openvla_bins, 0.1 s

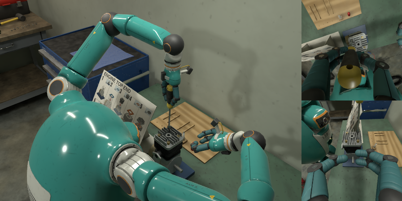R 169 149 1021, -59 10 80, 71 -41 57, 16, tips 0 -17 129, 12 16 130, -12 16 131. L 79 -3 1081, 1 79 61, 35 57 -75, 18, tips 0 18 145, 12 -17 146, -12 -19 146. Base. Camera 1017, 0 -80 -60

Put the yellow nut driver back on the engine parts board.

128 128 128 128 128 128 32 128 128 128 128 128 128 128 128 128 128 128 127 128 138 136 7 128 128 128 128 128 128 128 128 128 128 128 128
